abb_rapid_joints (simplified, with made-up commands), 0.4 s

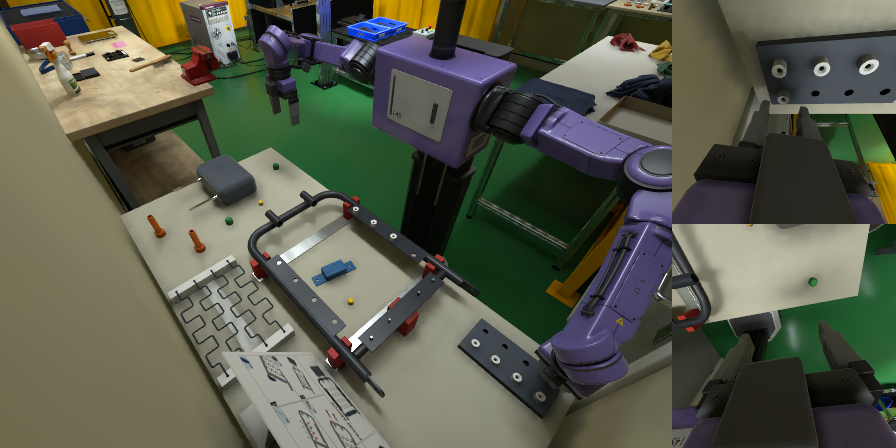R joints 150 96 50 134 -28 -138 94, 340 -349 253, 0 0 -100, 0 -100 0, 94. L joints 127 78 26 78 -52 -101 10, 375 614 63, -33 9 -94, -27 -96 0, 40. Torso joints 755. Base. Camera 848 488 750, -45 -52 -73, -75 66 -2
T_ROB_R: MoveAbsJ [150.4,96.3,49.6,133.7,-27.6,-138.1,93.7], v10, fine, tool0;
T_ROB_R: g_MoveTo 94.0;
T_ROB_L: MoveAbsJ [127.2,78.0,25.8,77.7,-52.3,-100.9,10.2], v10, fine, tool0;
T_ROB_L: g_MoveTo 40.0;
Set_torso [755.5];
Set_base [0.0,0.0,0.0];

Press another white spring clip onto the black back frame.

T_ROB_R: MoveAbsJ [150.3,96.3,49.5,133.7,-27.7,-138.0,93.7], v10, fine, tool0;
T_ROB_L: MoveAbsJ [126.2,78.0,25.9,77.5,-53.2,-99.5,9.6], v20, fine, tool0;
